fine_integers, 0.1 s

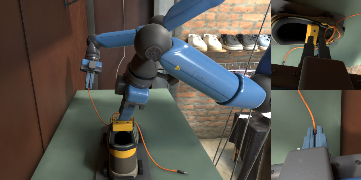R 697 -299 97, 15 50 -85, 97 9 23, 6. L 572 162 173, 22 -42 -88, -7 -91 42, 12. Base. Camera 622 698 431, -13 -93 -34, -99 14 0
69716,-29881,9698,-18369,-21504,-7396,610,57244,16233,17327,26852,-222,3240,1176,0,0,0

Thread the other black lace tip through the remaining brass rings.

70096,-28184,10083,-20130,-19547,-6866,10,54768,16355,17291,26622,41,4580,1176,11,-3,-2
